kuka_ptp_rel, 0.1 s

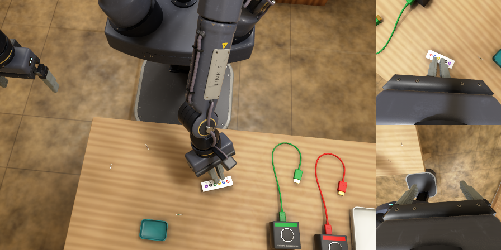R joints 3 8 -1 99 -21 73 2, 406 -310 1028, -1 0 -100, 0 -100 0, 110. L joints -40 51 -33 101 -39 28 88, 538 148 846, 36 30 -88, 61 -79 -1, 7. Torso joints 479. Camera 709 87 1672, -35 -4 -94, -10 99 0

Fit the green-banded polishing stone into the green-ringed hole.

R: PTP_REL {A1 -1.94, A2 3.77, A3 0.46, A4 -1.81, A5 0.04, A6 0.28, A7 5.57}
R: GRIP(70.0)
L: PTP_REL {A1 3.98, A2 -6.05, A3 4.04, A4 1.15, A5 1.19, A6 2.31, A7 -8.68}
L: GRIP(20.4)
